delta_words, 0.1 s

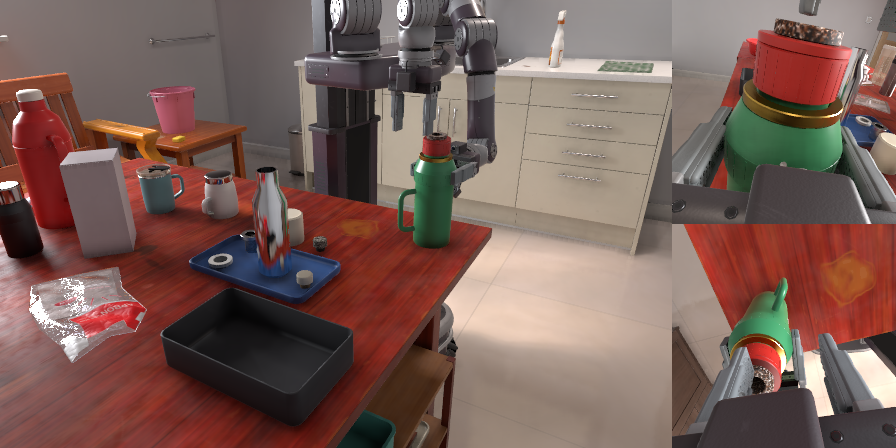R 153 241 1013, -1 100 0, -80 -1 60, 61. L 205 346 1018, -65 -1 -76, -76 0 65, 90. Base. Camera 1252, -1 41 91, 100 3 0

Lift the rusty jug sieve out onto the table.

R right 41 up 10 away 5 ccw 6 L right 0 tipaway 0 close 11
